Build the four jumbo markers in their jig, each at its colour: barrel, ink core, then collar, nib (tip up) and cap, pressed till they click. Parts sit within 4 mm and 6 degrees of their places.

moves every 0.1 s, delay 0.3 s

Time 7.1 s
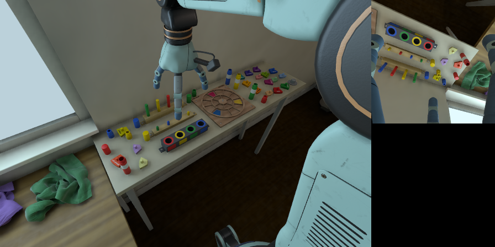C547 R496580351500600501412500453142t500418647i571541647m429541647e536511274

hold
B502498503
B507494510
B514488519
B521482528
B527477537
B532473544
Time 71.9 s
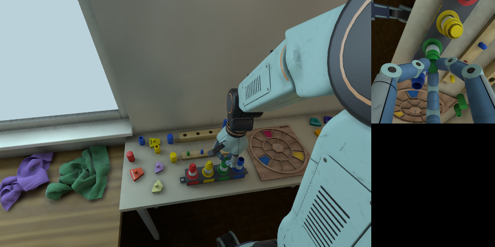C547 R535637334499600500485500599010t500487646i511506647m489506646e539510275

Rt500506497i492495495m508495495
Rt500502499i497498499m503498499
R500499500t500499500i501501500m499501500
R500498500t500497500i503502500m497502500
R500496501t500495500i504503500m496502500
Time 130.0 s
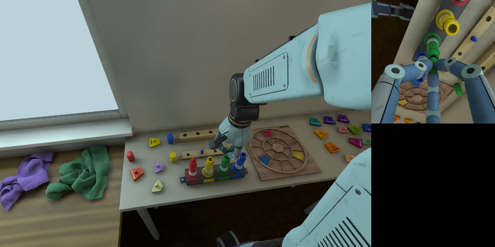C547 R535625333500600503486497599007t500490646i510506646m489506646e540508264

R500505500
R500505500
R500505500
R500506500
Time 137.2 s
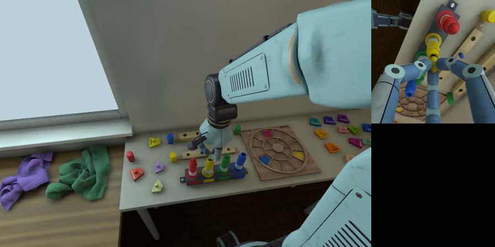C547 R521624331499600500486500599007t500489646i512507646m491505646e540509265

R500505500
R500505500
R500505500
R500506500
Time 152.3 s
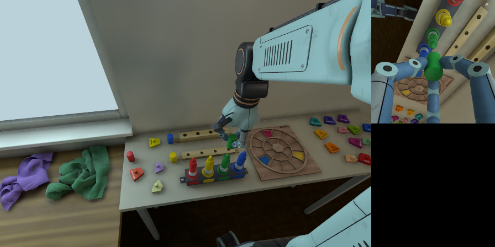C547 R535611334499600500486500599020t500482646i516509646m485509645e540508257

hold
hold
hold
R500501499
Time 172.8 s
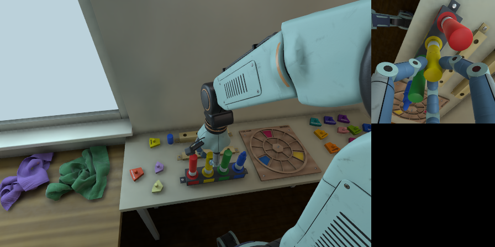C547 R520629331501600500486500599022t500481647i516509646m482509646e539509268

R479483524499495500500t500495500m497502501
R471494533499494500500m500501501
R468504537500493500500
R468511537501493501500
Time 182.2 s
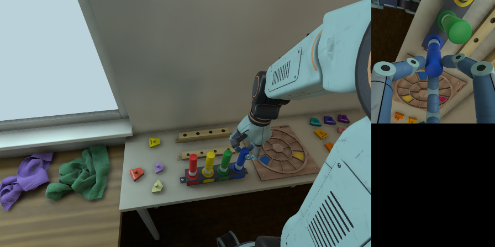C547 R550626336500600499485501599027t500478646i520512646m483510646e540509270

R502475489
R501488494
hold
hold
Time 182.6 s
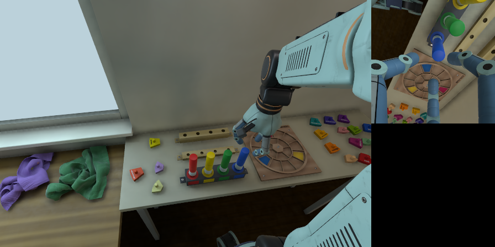C547 R550612332500600499485501599047t500468646i527516647m473516646e539508259

hold
hold
hold
hold
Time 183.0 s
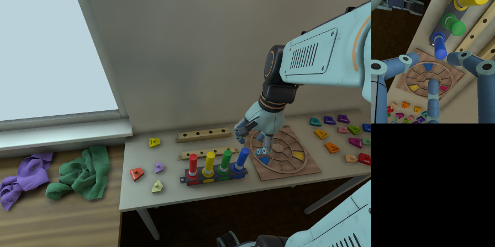C547 R550610331500600499485501599047t500468646i527516647m473516646e538508255

hold
hold
hold
hold
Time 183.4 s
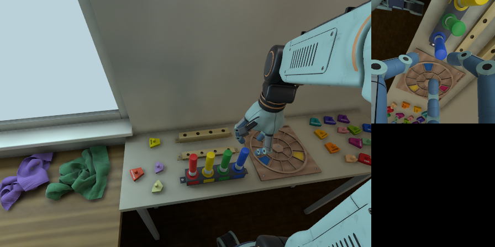C547 R550610331500600499485501599047t500468646i527516647m473516646e538508256

hold
hold
hold
hold
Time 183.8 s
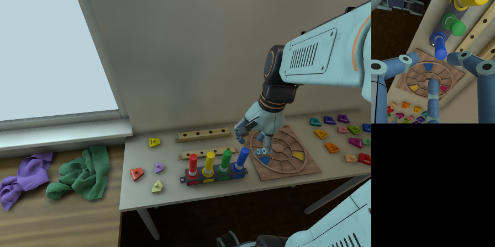C547 R550610331500600499485501599047t500468646i527516647m473516646e538508256

done
